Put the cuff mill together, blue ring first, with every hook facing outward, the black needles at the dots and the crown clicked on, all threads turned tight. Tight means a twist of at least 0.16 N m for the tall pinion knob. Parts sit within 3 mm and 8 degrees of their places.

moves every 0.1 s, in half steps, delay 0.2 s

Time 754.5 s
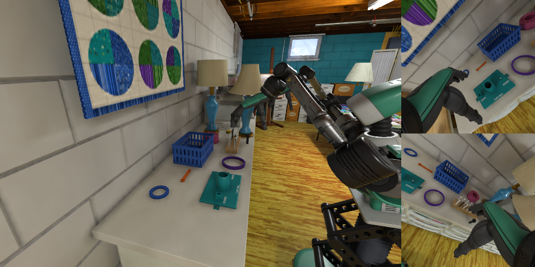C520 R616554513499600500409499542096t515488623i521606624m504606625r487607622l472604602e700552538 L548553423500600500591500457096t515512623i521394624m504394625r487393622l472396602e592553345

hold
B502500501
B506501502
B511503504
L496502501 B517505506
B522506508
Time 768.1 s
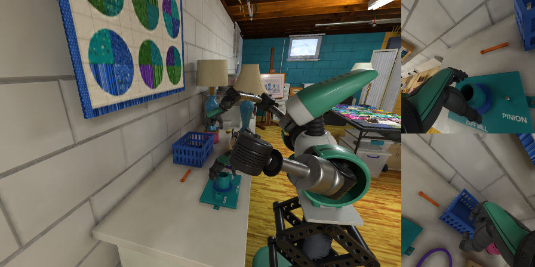C520 R512584488503600509404500529018t517524606i517569608m506543575r490540566l478539560e596551534 L526615437497600499597503523096t515511623i521395624m504395625r487394622l472397603e535552361

R416586441507500500500t500501500 L499460496
R417586443507500500500t500504498i501494498m500501499r500501499l501501499 L490474482500508500500
R420588444507500500500t500501500i500500499m500501500r500501500l501500500e427528422 L479482459502518499500
R426590446507500500500t501501500i500501500 L464488427501530497500
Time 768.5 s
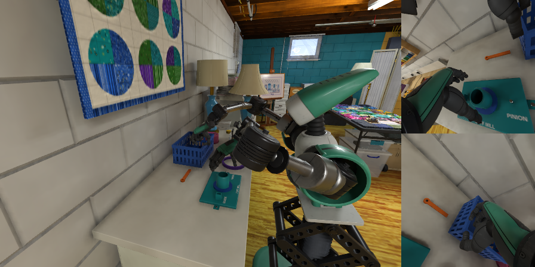C520 R493604475505599515404501529014t517525606i518566607m506544574r490540566l479539559e579555520 L525605435497600499598503519096t515511623i521395624m504395625r487394622l472397603e537550357

R439594454506500501500 L452492399501540497500
R458588468503500501500 L447498388501544497500e567560347
R477570484 L448500393501544497500e579564365
R491546497 L456500411499538498500e573558398
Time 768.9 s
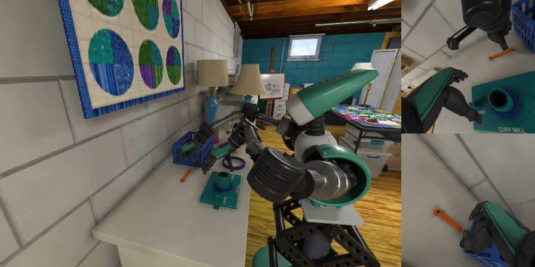C520 R481623466507598519404501529016t518526606i517568607m506544574r490541566l479539560e567564506 L515604414499600500600501491096t515511623i521395624m504395625r487394622l472397603e545559330

R498528501 L469500434500528500500
R501516502 L482502459500516500500
L491506480498508501500
L494508492
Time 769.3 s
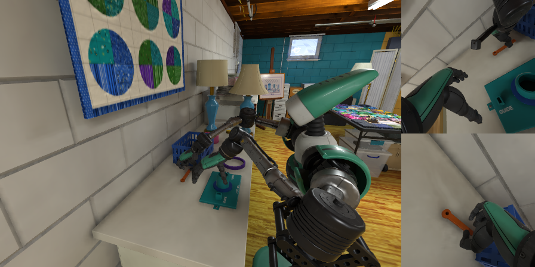C520 R481629466506598519404500529016t518526606i517568607m506544574r490541566l479539560e566568505 L509604403500600501596500474096t515511623i521395624m504395625r487394622l472397603e558569314

hold
hold
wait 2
R497516502
R492532503
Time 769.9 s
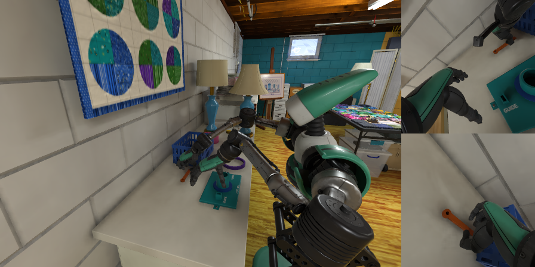C520 R481629466506598519404500529016t518526606i517568607m506544574r490541566l479539560e566568505 L508605402499600500596501472096t515511623i521395624m504395625r487394622l472397603e558569314

R492540503
R497536502e497510495
R500526500
R502514499
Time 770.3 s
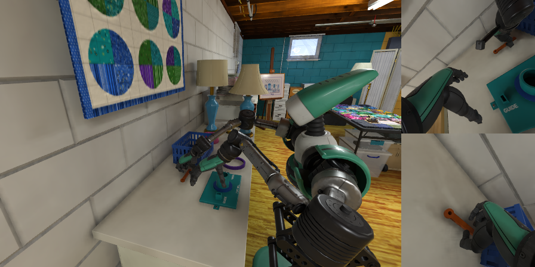C520 R479635467506598519404500529016t518526606i517568607m506544574r490541566l479539560e565571504 L508605402499600500596501472096t515511623i521395624m504395625r487394622l472397603e558569314

R502510499i500501501
hold
hold
Rt500505500i500497501
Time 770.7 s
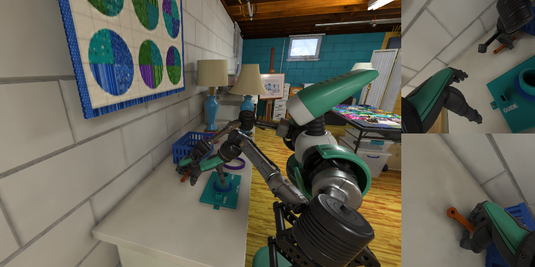C520 R479637467505598519404499529015t517526606i517568606m506544574r490541566l479539560e565571504 L508605402499600500596501472096t515511623i521395624m504395625r487394622l472397603e558569314

hold
Ri500496501 L500500500
Ri500496501
hold
Rt500502500i500497501
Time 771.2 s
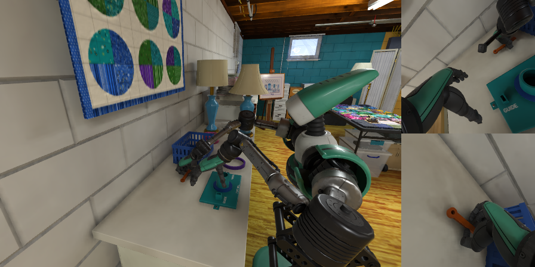C520 R479637467505598519404499529010t517530606i518565606m506544574r490541566l479539560e565571504 L508605402499600500596501472096t515511623i521395624m504395625r487394622l472397603e558569314

Ri500496501
Rt500503500
hold
Ri500499501
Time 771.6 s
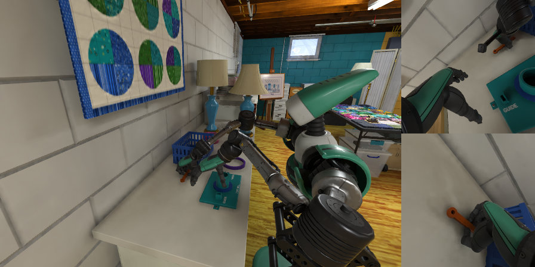C520 R479637467505598519404499529006t517532606i518562607m506544574r490541566l479539560e565571504 L508605402499600500596501473096t515511623i521395624m504395625r487394622l472397603e558569314

Rt500500499i500499500m500500499r500500499l500500499
Rt501501499i501497500m500500497r500500497l500500497
hold
Rt500502499m500500497r500500497l501500497
Ri500497500m500500497r500500497l501501497
Rm500500497
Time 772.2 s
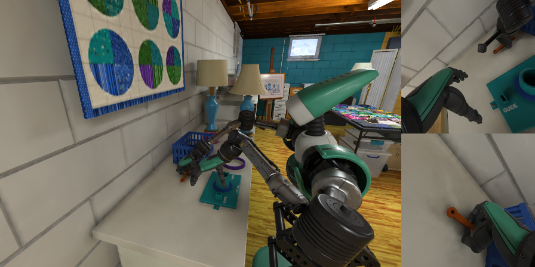C520 R479637467505598519404499529005t518533605i519562606m506544571r490540563l479539556e565571504 L508605402499600500596501472096t515511623i521395624m504395625r487394622l472397603e558569314

R504502499m500500497r500500497l500500498
R504492499m500500497l500501498
R503480501t500502500m500500497r499501498
R501468502m500500497l500501499
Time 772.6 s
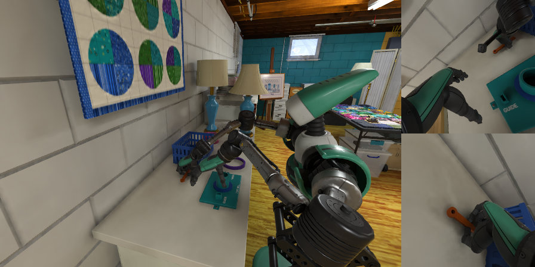C520 R479637467505598519404500529004t517533605i518561607m506544567r491540560l479540554e565571504 L508605402499600500596501473096t515511623i521395624m504395625r487394622l472397603e558569314

R500464500t500501500m500500499
R500462500m500500501r500501500l500500501
R501464497502498499500m500500502r500500501
R501468494500492500500m500500502
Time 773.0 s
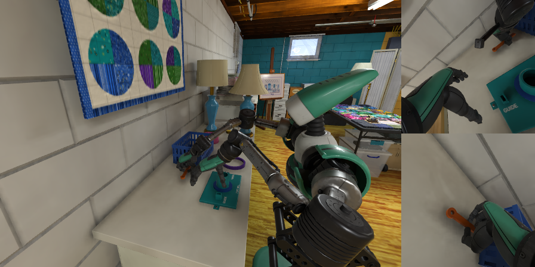C520 R479629467506598519404500529005t517533606i518561607m506544566r490541559l478541553e566568505 L508605402499600500596501472096t515511623i521395624m504395625r487394622l472397603e558569314

R500476486500476500500
R500486476500456500500e512492521
R501494466500442500500e510498522
R502496460498434501500e510506525
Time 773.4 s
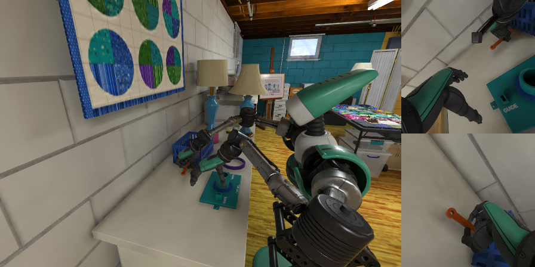C520 R479624463501598520400500507005t517533606i518561607m506544567r490541560l478541554e567566507 L508605402499600500596501472096t515511623i521395624m504395625r487394622l472397603e558569314

R502500460498428501500e508518526
R502500460498426501500t500502499l501500501e508518522
R502500460497428499500t501503499i501497499
R500498458497428499500m500500499r500501499l500500499
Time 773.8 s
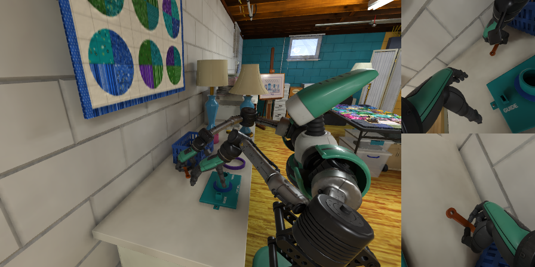C520 R479624455491598518410500456005t517533606i518561607m506544567r490541560l479541554e568568511 L508605402499600500596501472096t515511623i521395624m504395625r487394622l472397603e558569314

R500498458498428501500t501504499i501496498
R499500460498428501500m500500498r500501498
R498502462500432500500
R499502467500438500500l500501499
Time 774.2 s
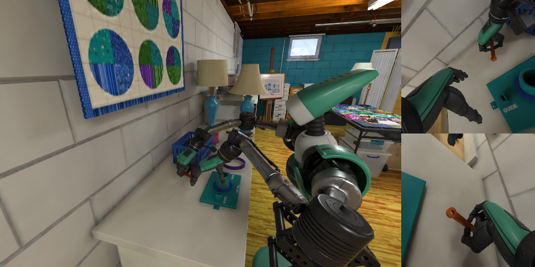C520 R478624447485598512438500421004t518533606i519561607m507544566r490542559l478541553e567576510 L508605402499600500596501473096t515511623i521395624m504395625r487394622l472397603e558569314

R501506473498452501500
R501512484498470501500
R500524493501486502500
R501536497t500502499i500497499e499512496
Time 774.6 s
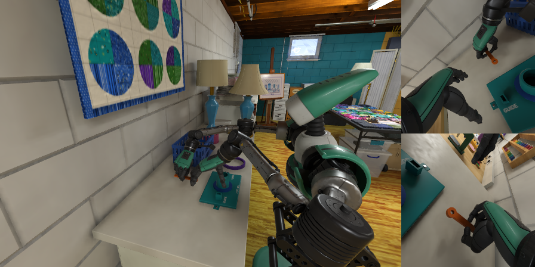C520 R478626441481598506469500405004t518533606i519561607m507544565r490542558l478541552e564582503 L508605402499600500596501472096t515511623i521395624m504395625r487394622l472397603e558569314

R502542499i500498499m500500501r500500501l501499501e500512500
R503538501m500500502r500499502l501499502
R501530502
R500520500
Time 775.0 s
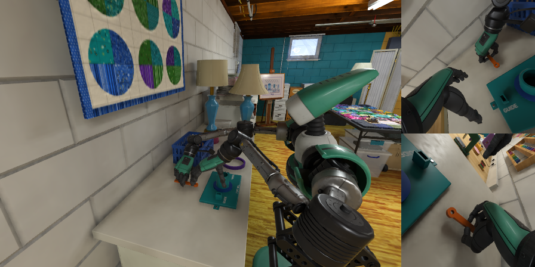C520 R478635440481598506471500404004t518533606i518561607m507544567r490542559l479540554e564585503 L508605402499600500596501472096t515511623i521395624m504395625r487394622l472397603e558569314

R500512500
hold
hold
hold
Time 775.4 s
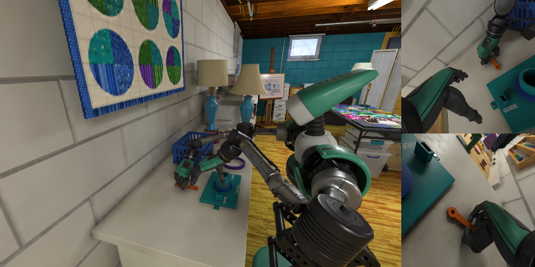C520 R478637441481598506471500404004t518533606i518561607m507544567r490541560l479540554e564587503 L508605402499600500596501472096t515511623i521395624m504395625r487394622l472397603e558569314

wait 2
Rt500501500i500499500
R500498500t499500500i500499500
Rt500499500i500501500
R500494500t500498500i500502500
R502478499t501497500i500503499
R502462499t500497500i500503500
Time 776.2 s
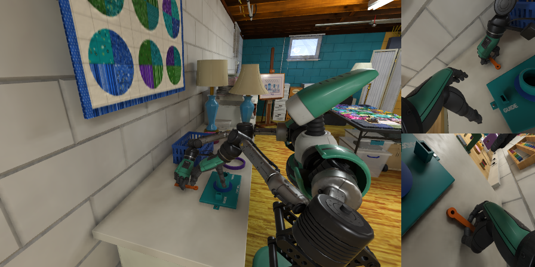C520 R478637441481598506471500404006t517532607i518562608m507544567r490541560l479540554e564587503 L508605402499600500596501472096t515511623i521395624m504395625r487394622l472397603e558569314

R501454502t499494500i499506500m500500503r500500502l500500502
R501456502t499495500m500499505r500499504
R500468500m500500505r500499505l500500503
R500482500m500500504r500499503
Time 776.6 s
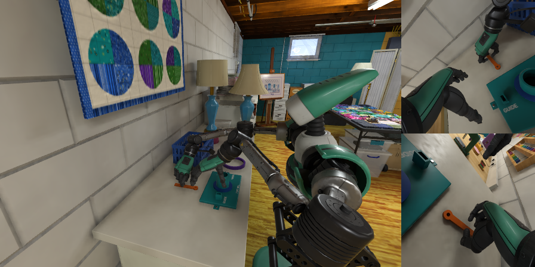C520 R478628441481598506471500404015t517526606i517568608m507544570r490541562l478540556e564583503 L508605402499600500596501472096t515511623i521395624m504395625r487394622l472397603e558569314

Rr500500502l500500502
R500496500
Rr500500501l500499501
hold
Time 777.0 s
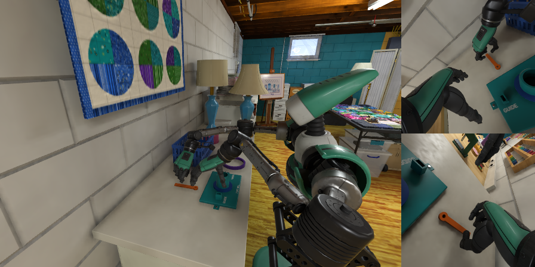C520 R478626441481598506471500404017t517525606i517569608m506544574r490540565l478540558e564582503 L508605402499600500596501472096t515511623i521395624m504395625r487394622l472397603e558569314

hold
Rt501498504i500504506m499500504
Rt501489513i500515515m499504522
Rt500475517i501528516m498527543
Rt498468511i505527509m500552544l501500501
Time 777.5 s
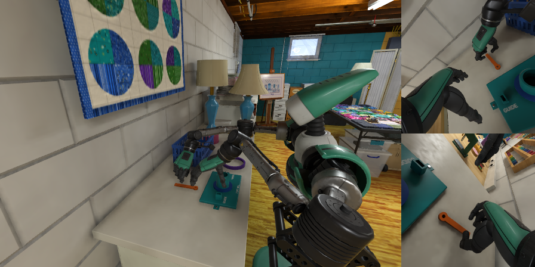C520 R478626440481598506471500404030t518518616i517580620m506545589r490540566l478539559e564582503 L508605402499600500596501472096t515511623i521395624m504395625r487394622l472397603e558569314

Ri506519501m500555526
Ri505509499m502536507
Rt499495499m501516500
hold
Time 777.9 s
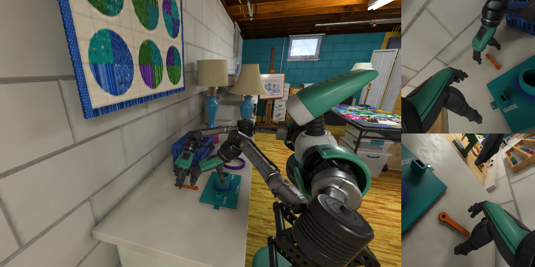C520 R478626440481598506471500404096t516490623i523605624m505601626r490540566l479539560e564582503 L508605402499600500596501472096t515511623i521395624m504395625r487394622l472397603e558569314

hold
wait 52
R507484514499506498500t500508502i500493502m500497500
R516466530499514498500t500513502i500488502m500492500e515474539
R529440553498526497500t500515501i500486501m500489500e530458564
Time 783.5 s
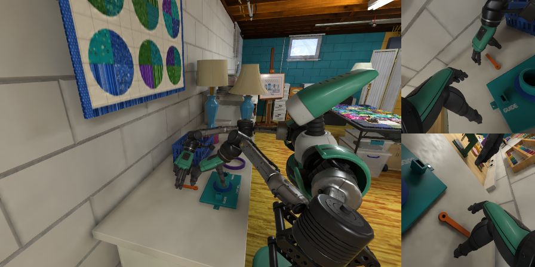C520 R478625441481598506471500404096t515488623i523606624m506606626r490540566l479539560e564582504 L508605402499600500596501472096t515511623i521395624m504395625r487394622l472397603e558569314

R539422568497534495500t500511500i500490500m500489500e542450575
R544408581495540496500t500509499i500491499m500488499e551446577
R547404586494542495500t500504500i500492500m500488500e561448574
R549410592495544496500t500505500i500496500m500495500e568452570
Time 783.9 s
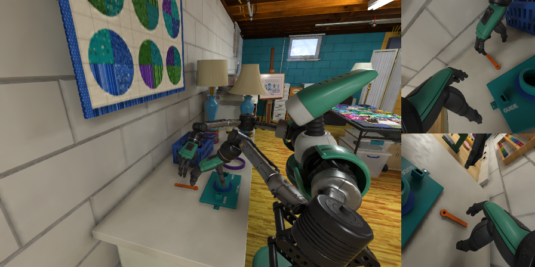C520 R486610455485599507449498414069t515506625i523588626m506591625r490540566l479539560e572572519 L508605402499600500596501472096t515511623i521395624m504395625r487394622l472397603e558569314

R549420600496546498500i500497500m500495500
R549438610497548499500t500505500i500499500m501500500r500500499l500500499
R549458620498546501500t500501500m501498500r499500500l500499500
R547478628501546504500t500502500i500499500r499500500e591496558
